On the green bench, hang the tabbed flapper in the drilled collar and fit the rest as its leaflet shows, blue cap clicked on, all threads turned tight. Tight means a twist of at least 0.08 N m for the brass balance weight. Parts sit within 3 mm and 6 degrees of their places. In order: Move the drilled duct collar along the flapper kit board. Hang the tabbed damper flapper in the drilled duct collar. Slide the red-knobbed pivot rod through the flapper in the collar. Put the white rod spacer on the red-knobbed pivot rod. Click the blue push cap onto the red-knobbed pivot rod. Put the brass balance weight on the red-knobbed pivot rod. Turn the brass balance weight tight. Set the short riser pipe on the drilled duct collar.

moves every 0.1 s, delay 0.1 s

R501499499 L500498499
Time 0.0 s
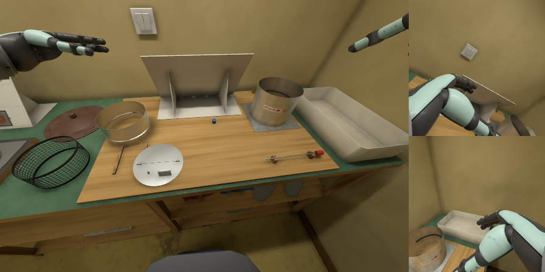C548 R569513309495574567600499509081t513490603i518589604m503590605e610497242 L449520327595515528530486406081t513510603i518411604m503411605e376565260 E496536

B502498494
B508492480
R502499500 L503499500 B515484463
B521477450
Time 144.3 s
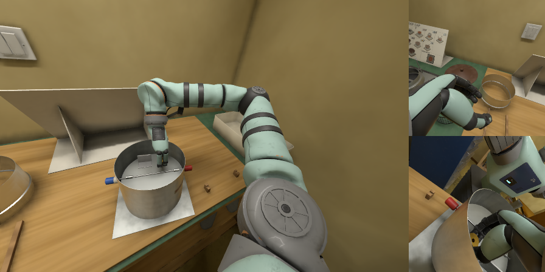C536 R481585328499600508517508402017t512524604i518555605m504552605e544534347 L394544238538566565592480467031t513483604i518439605m504439605e414530130 E447530

R501498499499556501500
R501499499499556501500
R501499499500551501500t502510497i500493498m500497499
R500498498500541501500t501500500i500500501m500500501
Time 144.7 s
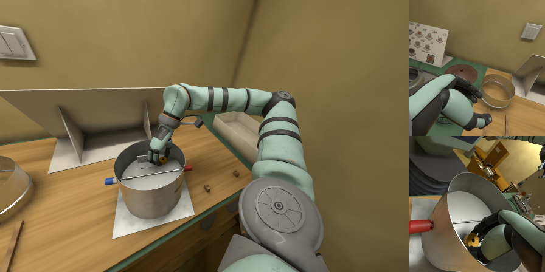C536 R481585328505600506438508422017t512524604i518555605m503552605e561533343 L394544238538566565592480467031t513483604i518439605m504439605e414530130 E447530

R500498498499527501500t500499500i500501500m500501500
Rt500499500i500502500m500502500
Ri500503499m500502499
Rt501499500i500503500m500503500
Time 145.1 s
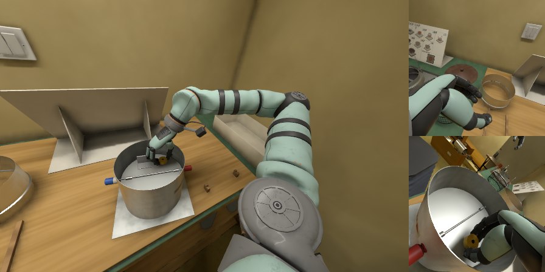C536 R481585328506600503416507446022t511521605i518556605m503553605e568531340 L394544238538566565592480467031t513483604i518439605m504439605e414530131 E447530

R501498499501500500500t502495500i500506500m500508500
Rt502495500i500504501
Ri500503500
R500499499500498500500t500499500
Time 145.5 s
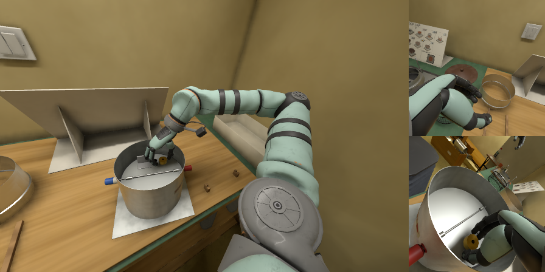C536 R481585328506600504416507446032t513517605i518562605m503561605e569531340 L394544238538566565592480467031t513483604i518439605m504439605e414530131 E447530

R501499499500488501500
R501499499500474501500e486501507
R501499500500460500500
R501499500500450500500
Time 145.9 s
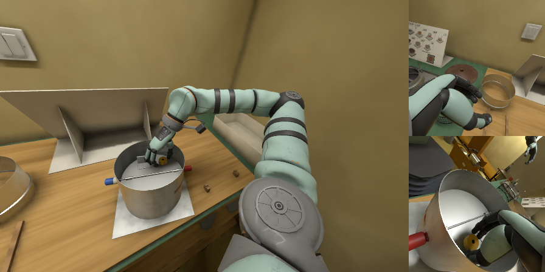C536 R480586328504600506441507419033t513516605i518562605m503562605e562532343 L393545238538566565592480467031t513483604i518439605m504439605e414530131 E447530

R501500500500446500500
R501499500501445500500
R501499500501445499500e457500507
R501498500501444499500
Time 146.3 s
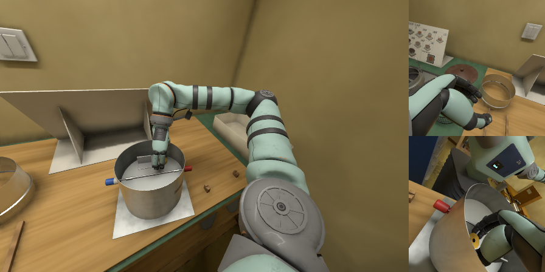C536 R481586328498600507509507401033t513517605i518562605m503562605e551535347 L394545238538566565592480467031t513483604i518439605m504439605e414530131 E447530

R501498499501444500500
R501499499501445500500t500503500i500498500m500498500
R500498500501444499500t500506500i500496500m500496500
R500498500501445499500i500496500
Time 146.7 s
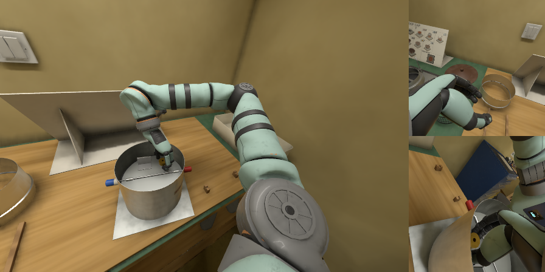C536 R480586329493600503580507441031t513518605i518561605m503561605e535533347 L393546238538566565592480467031t513483604i518439605m504439605e414530131 E447530

R501498500502453500500t500505500i500498500m500496500
R501499500502463500500t500505500i500501500m500496500
R501499500501477500500t500504500m500496500
R501499500500491500500t500504500m500496500
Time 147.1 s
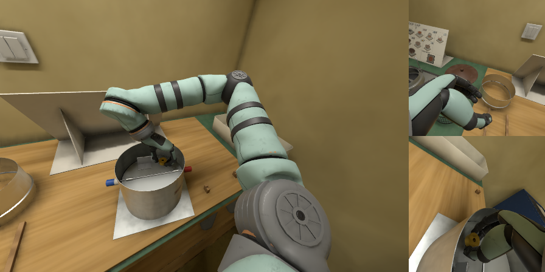C536 R480586329493600499600507501021t513524605i518560605m503556605e527525345 L393546238538566565592480467031t513483604i518439605m504439605e414530131 E447530

Rt500502499i499498500m501500500
R501499500500503500500t500508498i499494499m500498499
R501499500500515500500t501512496i499492498m500497498
R502499500500528500500t501512496i500492498m500496498
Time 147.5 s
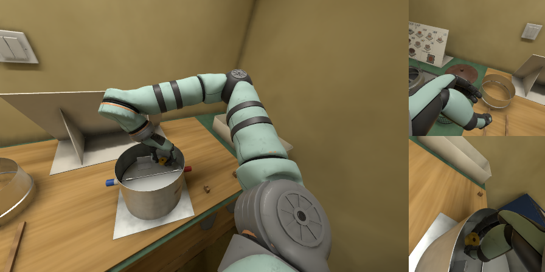C536 R480586329493600500600507496018t512526604i517558605m503555605e527525345 L393546238538566565592480467031t513483604i518439605m504439605e414530131 E447530

R502499500500540500500t502513495i500492498m500495498e510512505
R502498499500550500500t502513496
R501498499500555500500t502515495i499490497
R502498499500556500500t502517494i499489497m501495498
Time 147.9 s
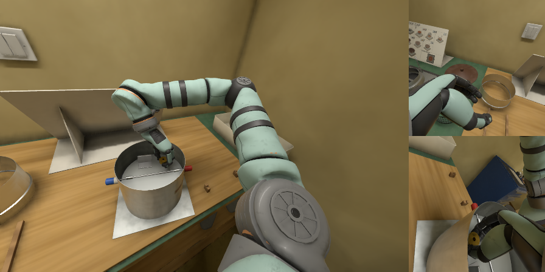C536 R481585328494600504580507440017t513527604i518558605m503555604e532529346 L394545238538566565592480467031t513483604i518439605m504439605e414530131 E447530

R502499499500556500500t502518493i499488497m501494498
R502499499499556501500
R501498498499555501500t502519493
R501498498500556500500
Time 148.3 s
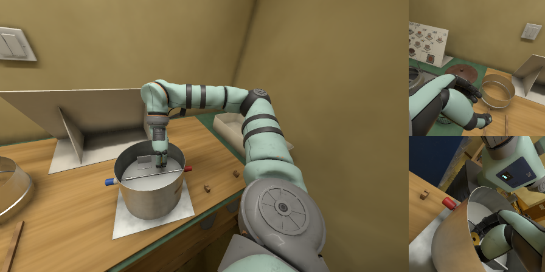C536 R481586328499600507508507401017t512526604i518557605m504554604e546535347 L394545238538566565592480467031t513483604i518439605m504439605e414530130 E447530

R501499498500556500500
R500498498499555501500t502516495i500491498m500496499
R500498498499547501500t501506498i500497499m500498499
R500498498500537501500t501500500i500501500m500501500
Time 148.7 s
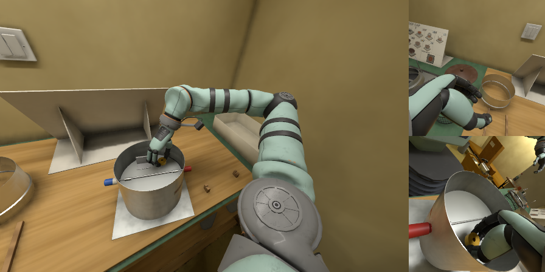C536 R480586328506600504427507432017t512526604i518557605m503554605e565532341 L394545238538566565592480467031t513483604i518439605m504439605e414530131 E447530

R500498498500521501500t501499500
Rt501499500i500502500m500502500
Rt501499500i500503500m500502500
Rt501495500i500505500m500505500
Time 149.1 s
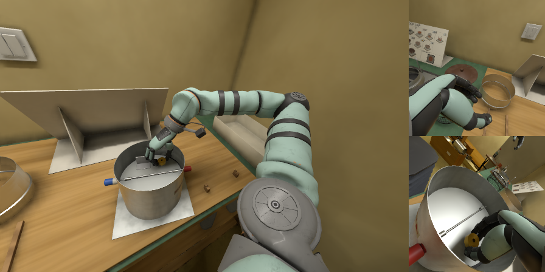C536 R480585328506600503416507446022t511523604i518559605m504556605e568531340 L394545238538566565592480467031t513483604i518439605m504439605e414530131 E447530

Rt501493500m500505500
Rt501493500i500501500
R501499500500498500500t501497500
R502499500501487500500
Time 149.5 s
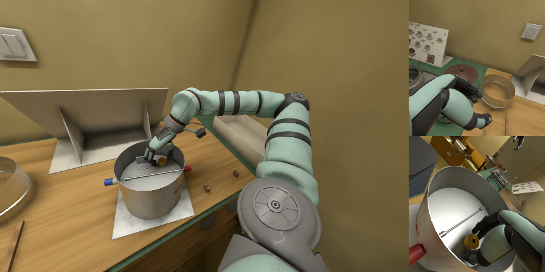C536 R480585328506600503416506446033t512517604i518563605m503561605e568531340 L394545238538566565592480467031t513483604i518439605m504439605e414530131 E447530

R502499500501474500500m500501500
R501499500501461500500e475504511
R501499500501450500500
R501498500500445500500
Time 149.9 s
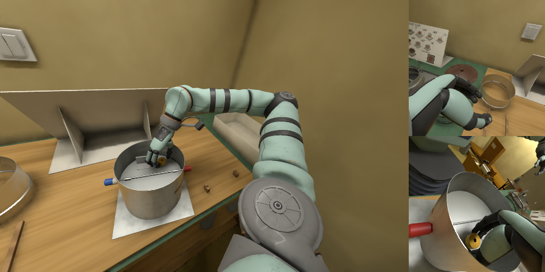C536 R481586328503600507449507414032t513517604i518562605m503562605e563533343 L393545238538566565592480467031t513483604i518439605m504439605e414530131 E447530

R501499500500445499500t499499500
R501499500500444499500
R501499500501444499500e458496504 Le498502502
R501499500501445499500
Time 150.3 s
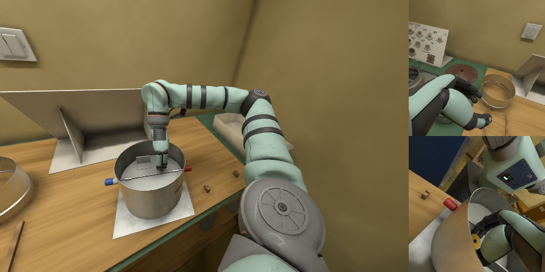C536 R481586328497600506531507405033t513517604i518562605m503562605e546535347 L394545238538566565592480467031t513483604i518439605m504439605e414530131 E447530

R501498500501445499500t500502500i500499500m500499500
R500498499501444500500t500505500i500496500m500496500
R500498499501445500500
R501498500502453499500t500504500i500496500m500496500
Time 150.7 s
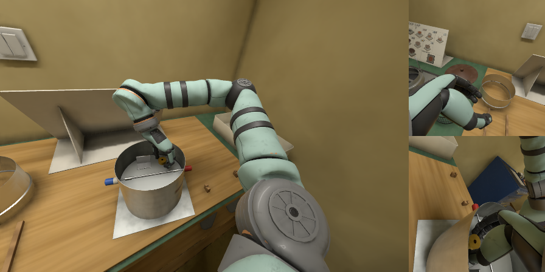C536 R481585328493600501595507469026t513520604i518559605m503559605e531528346 L394545238538566565592480467031t513483604i518439605m504439605e414530131 E447530

R501498500502463499500t500504500i500496500m500496500
R501499500501477500500t500504500i500496500
R501499500500491500500t500504500i500498500m500496500
Rt500500499i499500500m500501501
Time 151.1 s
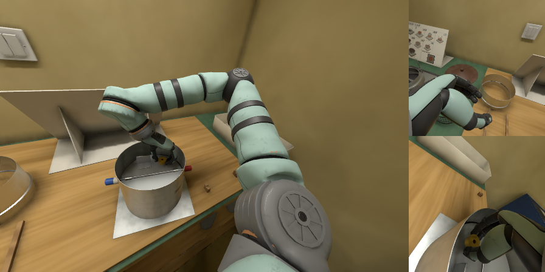C536 R481585328493600500600507505021t513523605i518557605m503556605e528524344 L394545238538566565592480467031t513483604i518439605m504439605e414530131 E447530

R501499501500503500500t500507498i500495499m500499500
R502499500500515500500t501516495i500490497m500496498
R502499499500528500500t502521493i500486496m500493497
R502499500500540501500
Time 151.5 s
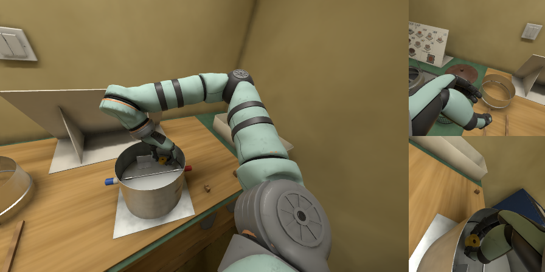C536 R481585328493600501599507490018t512525604i518556605m503555605e528525344 L394545238538566565592480467031t513483604i518439605m504439605e414530131 E447530

R502499500500550501500t503520493i499486495e516518507
R502499499500555500500
R501499499500556500500t504519493
R501499499500556501500t505520493i498487496
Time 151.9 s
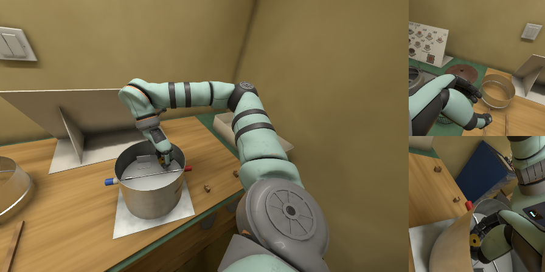C536 R481585328496600506558507419017t511525604i519555605m503554604e538534348 L394545238538566565592480467031t513483604i518439605m504439605e414530131 E447530

R501499499500556501500
R501499499499556501500e538500495
R501499499499556501500
R501499499500556501500
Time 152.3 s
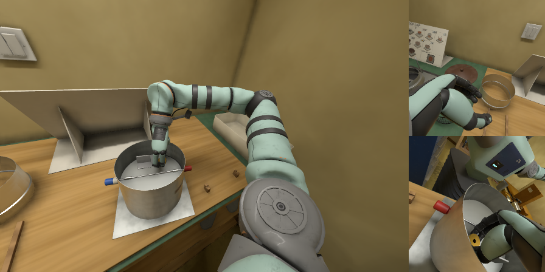C536 R481585328501600507487508401017t512525604i518555605m503554604e550535347 L394545238538566565592480467031t513483604i518439605m504439605e414530131 E447530

R501499499500554501500t503516495i499489497m501496499
R501499499500547501500t501506499i500496499m500498500
R500498499500537501500t500499500i500501500m500501500
R500498499500521501500t500499500i500501500
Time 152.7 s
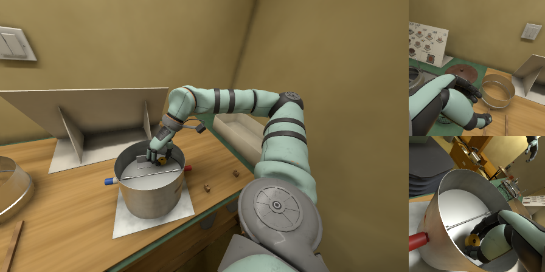C536 R481585328507600505420508441019t512523604i518556605m503555605e567531340 L394545238538566565592480467031t513483604i518439605m504439605e414530131 E447530

Rt500499500i500502500m500502500
Rt500498500i500502500m500503500
R501499499500500501500t501495500i500505500m500505500
Rt501494500i500504500m500505500
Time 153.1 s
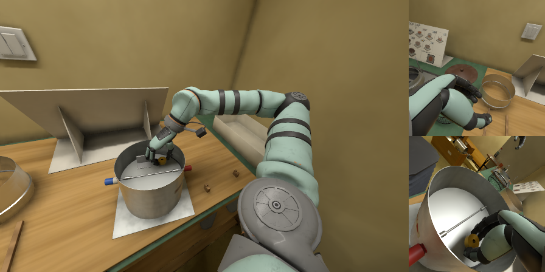C536 R481585328506600504416507446024t512521604i518558605m503557605e569531340 L394545238538566565592480467031t513483604i518439605m504439605e414530131 E447530

Rt501496500
R501499500500498500500
R501499500500487500500m500501501
R500499499500474500500
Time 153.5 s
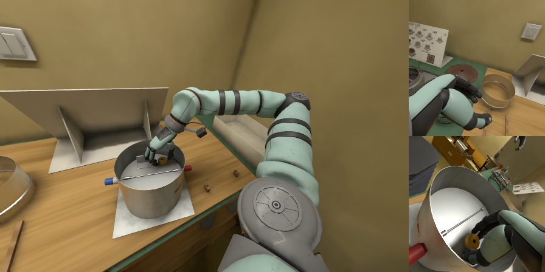C536 R481585328506600504418507443032t513517604i518562605m503561605e569531340 L394545238538566565592480467031t513483604i518439605m504439605e414530131 E447530

R500499500500461499500
R501499500500450499500e466507514
R501499500500445500500
R501498500500444500500
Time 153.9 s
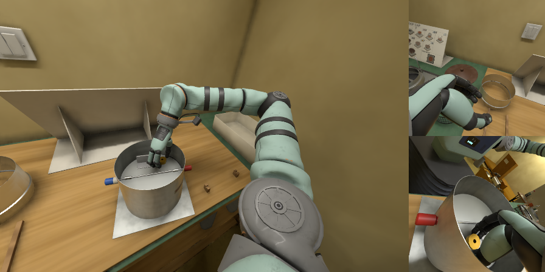C536 R481585328501600507479507403032t513517604i518562605m503562606e555534346 L394545238538566565592480467031t513483604i518439605m504439605e414530131 E447530

R501498500500445500500
R501499500500445499500
R501499499501444499500
R500498499501444500500t500502500i500498500m501497500e465485497 Le498502501
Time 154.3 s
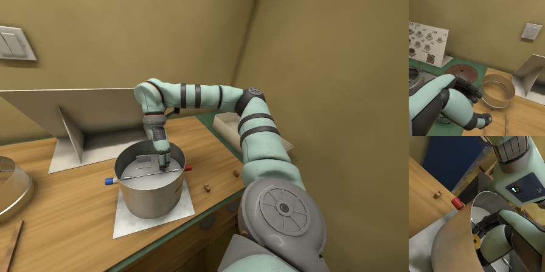C536 R481585328496600505550506413032t513517604i518562605m503562606e542535348 L394545238538566565592480467031t513483604i518439605m504439605e414530130 E447530

R500498499501444500500t500505500i500495500m501494500
R501498500501445500500
R501498500501453500500t500504500i500495500m500494500
R501498500502463500500t500504500i500495500m500494500
